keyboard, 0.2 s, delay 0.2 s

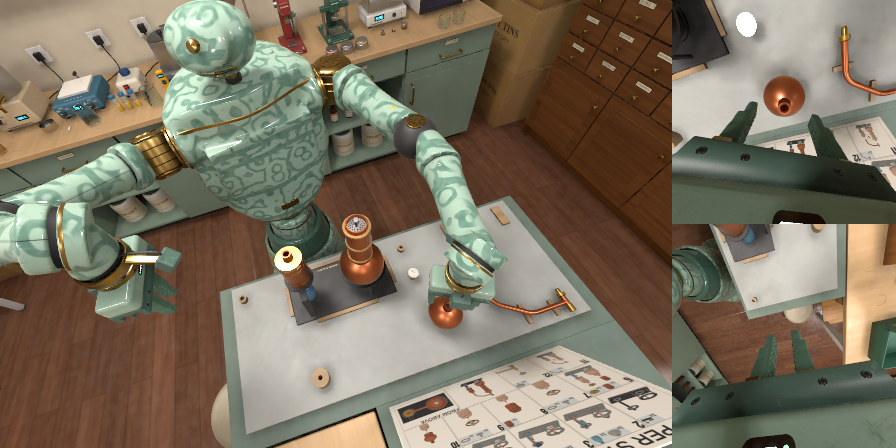R -351 459 177, -1 100 0, 28 0 -96, 22. L 166 667 224, 0 100 0, 98 0 -22, 72. Base. Camera 804, -11 83 55, 99 13 0

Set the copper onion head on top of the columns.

L> d1 f1
